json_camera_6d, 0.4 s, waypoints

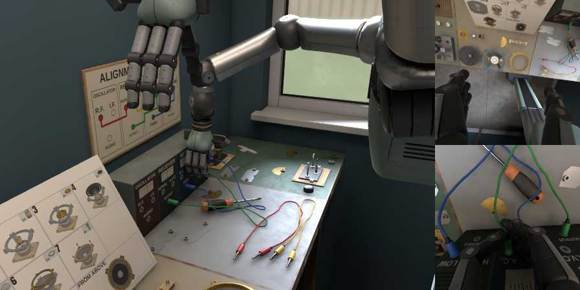R -54 84 1232, -4 92 39, -41 34 -84, 0, tips 0 -9 143, 23 -2 144, 0 7 147, -23 12 147. L -62 -85 563, 0 93 37, 36 -34 87, 126, tips 0 76 145, 23 -74 147, 0 -74 147, -23 -74 147. Base. Camera 622, 0 -93 -37
{"right": {"position": [-0.054, 0.084, 1.232], "rotation": [0.910, 0.197, -0.364, -0.411, 0.343, -0.844], "gripper": 0.000, "thumb": [0.000, -0.009, 0.143], "index": [0.023, -0.002, 0.144], "middle": [0.000, 0.007, 0.147], "ring": [-0.023, 0.012, 0.147]}, "left": {"position": [-0.062, -0.085, 0.563], "rotation": [-0.931, -0.135, 0.338, 0.364, -0.342, 0.866], "gripper": 0.126, "thumb": [0.000, 0.076, 0.145], "index": [0.023, -0.074, 0.147], "middle": [0.000, -0.074, 0.147], "ring": [-0.023, -0.074, 0.147]}, "base": [0.000, 0.000, 0.000]}

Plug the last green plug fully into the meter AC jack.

{"right": {"position": [-0.056, 0.082, 1.232], "rotation": [0.908, 0.212, -0.362, -0.416, 0.339, -0.844], "gripper": 0.000, "thumb": [0.000, -0.003, 0.140], "index": [0.023, 0.003, 0.144], "middle": [0.000, 0.002, 0.144], "ring": [-0.023, 0.007, 0.144]}, "left": {"position": [-0.065, -0.085, 0.565], "rotation": [-0.931, -0.132, 0.339, 0.364, -0.341, 0.866], "gripper": 0.126, "thumb": [0.000, 0.076, 0.145], "index": [0.023, -0.074, 0.147], "middle": [0.000, -0.074, 0.147], "ring": [-0.023, -0.074, 0.147]}, "base": [0.000, 0.000, 0.000]}
